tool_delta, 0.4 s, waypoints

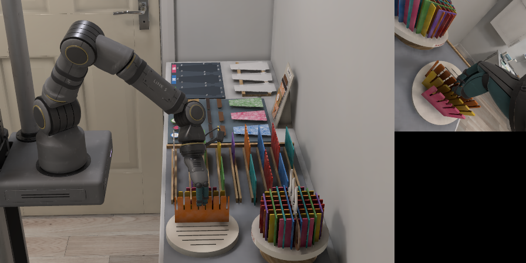R 8 916 1292, 3 100 2, 11 2 -99, 1, tips 13 31 104, 18 46 104, 4 45 103. Base. Camera 1811, 0 49 87, 100 0 0

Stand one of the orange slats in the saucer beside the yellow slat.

R521464465500500488499t500502500i499499499m500499500 B500500500
